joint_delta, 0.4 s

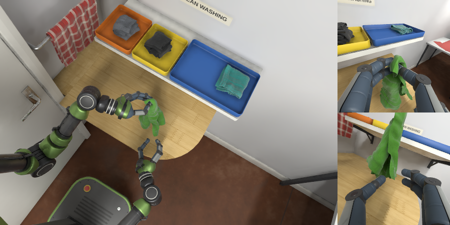R joints 13 -23 111 74 -66 -17, 503 -152 204, 96 27 3, 23 -86 45, 34, tips 0 -26 145, 12 25 147, -12 25 147. L joints -16 11 118 58 -77 60, 597 -65 386, 78 -52 -34, -56 -83 0, 0, tips 0 4 143, 12 -7 145, -12 -7 145. Torso joints 697. Base. Camera 246 -245 1284, 37 9 -93, 50 -86 11

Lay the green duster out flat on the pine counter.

R446494481527595511499t500500500i500500500m500500500 Lt500490495i500508497m500508497 B500500500
